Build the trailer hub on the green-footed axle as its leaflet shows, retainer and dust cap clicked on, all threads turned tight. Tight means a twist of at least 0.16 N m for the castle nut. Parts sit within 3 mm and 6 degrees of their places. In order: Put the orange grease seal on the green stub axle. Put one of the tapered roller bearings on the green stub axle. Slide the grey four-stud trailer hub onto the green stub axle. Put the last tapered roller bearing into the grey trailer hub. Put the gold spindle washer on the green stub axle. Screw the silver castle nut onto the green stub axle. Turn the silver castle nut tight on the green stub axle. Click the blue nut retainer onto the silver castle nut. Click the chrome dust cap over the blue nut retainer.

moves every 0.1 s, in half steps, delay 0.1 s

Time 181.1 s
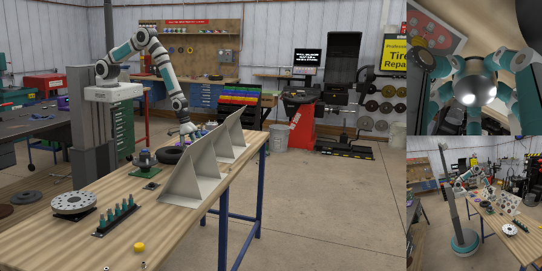C515 R482634693529594482566493575043t500471646i529490646m518525646r483523646l473491646e417486731

R410452461498504506500
R408452460500502506500
R406454459503502510500
R406460461503500514500
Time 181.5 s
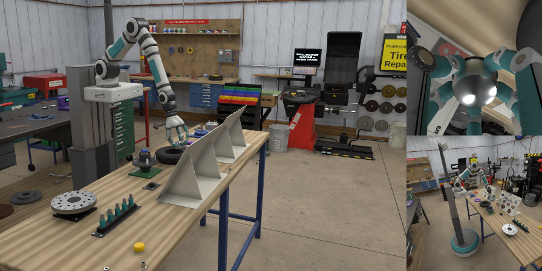C515 R460623684524595481568497573043t500471646i529490646m518525646r483523646l473491646e405476729

R404466460508500518500
R404470460511498520500
R409474463515498521500
R419482467517498522500
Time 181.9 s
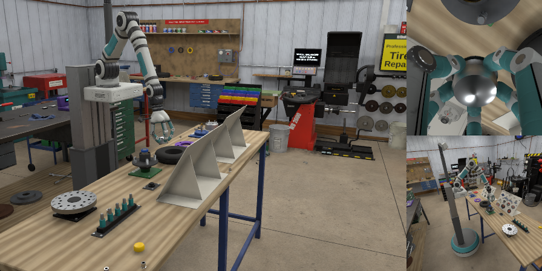C515 R439617676511599489567501574043t500471646i529490646m518525646r483523646l473491646e394471726

R433486473515498517500
R448492479514498514500
R465494486509498510500
R479496493506498507500m487481489r514483490l522509488
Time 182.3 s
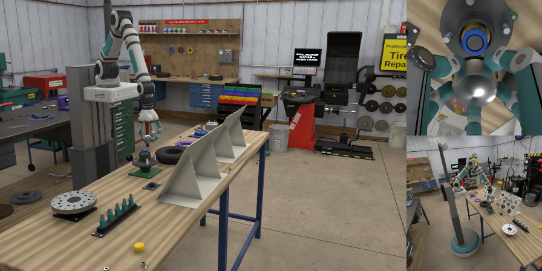C515 R428615672501600499566500575043t500471646i529490646m518525646r483523646l473491646e390471722

R490496498
hold
hold
hold
hold
